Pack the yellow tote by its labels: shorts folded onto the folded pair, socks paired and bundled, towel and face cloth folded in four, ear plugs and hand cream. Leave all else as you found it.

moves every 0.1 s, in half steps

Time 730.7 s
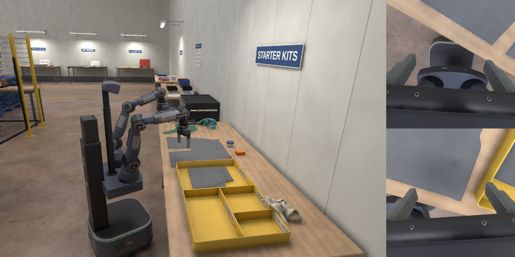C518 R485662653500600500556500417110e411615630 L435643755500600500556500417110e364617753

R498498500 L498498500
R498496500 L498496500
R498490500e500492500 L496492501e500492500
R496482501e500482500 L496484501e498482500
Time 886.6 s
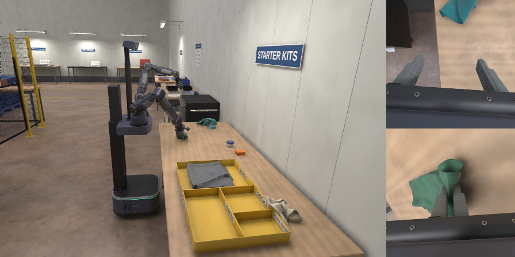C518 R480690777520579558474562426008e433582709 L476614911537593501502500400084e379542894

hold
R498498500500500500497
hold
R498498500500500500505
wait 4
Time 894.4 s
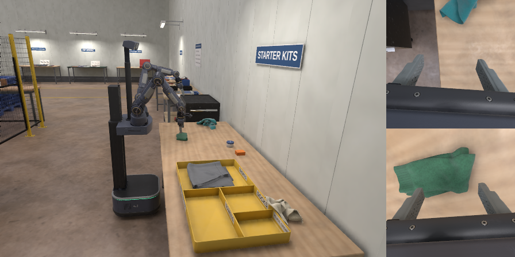C518 R477673776505598521488522403088e430554741 L476614912538593501502500400084e379542894

R504494552476488504500e521498568
R504496552478490504504
R504496552480490503500
R505496544484492503500
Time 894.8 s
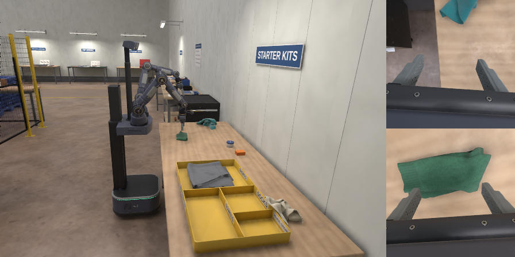C518 R478672788500600505496505400099e435555756 L476614912538593501502500400084e379542894

R503498530490496500500
R501500518496498501500
R499500508498498500500
hold
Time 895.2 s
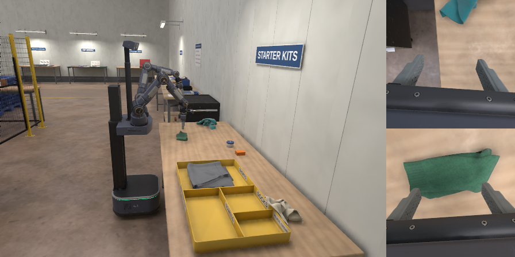C518 R479672792500600500498500400099e436555762 L476614912538593501502500400084e379542894

hold
R498500498
R498508498
R496518501
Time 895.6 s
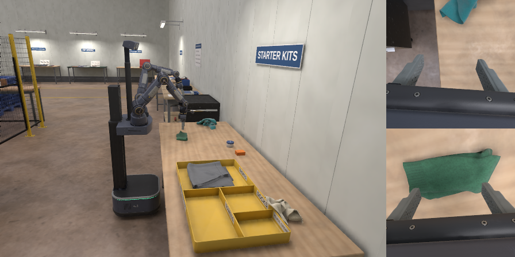C518 R479673792500600500498500400099e437556762 L476614912538593501502500400084e379542894

R494528503
R492536503
R492540503500498500500
R492540503
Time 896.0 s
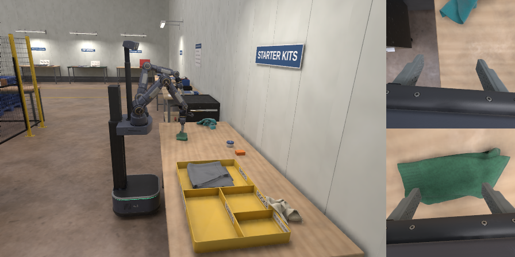C518 R478682793500600500499500400099e440559765 L476614912537593501502500400084e379542894

R492540503
R492542503
R494540503
R494538503502498500500
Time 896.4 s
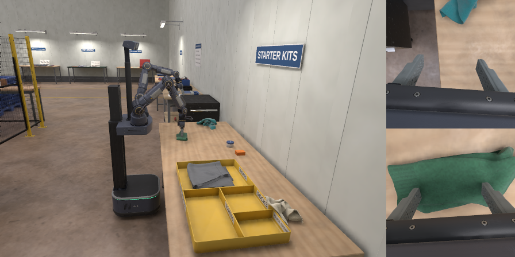C518 R477691794500600500499500400099e445564769 L476614912538593501502500400084e379542894

R494532501
R496522501
R498510500
hold
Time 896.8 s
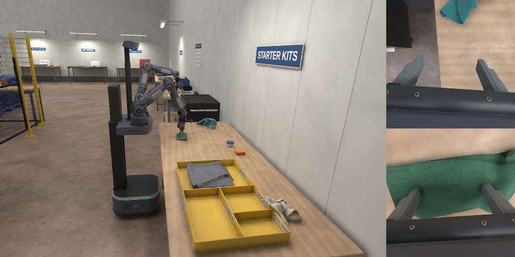C518 R476695795500600500500500400099e448568770 L476614912538593501502500400084e379542894

hold
hold
R496504501
hold
R498504498500500500500
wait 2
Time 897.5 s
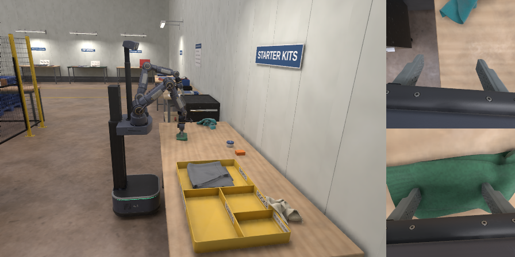C518 R476695795500600500500500400099e448568771 L476614912538593501502500400084e379542894

R498504498500500500493
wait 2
R496502501500500500504
hold
R498504498
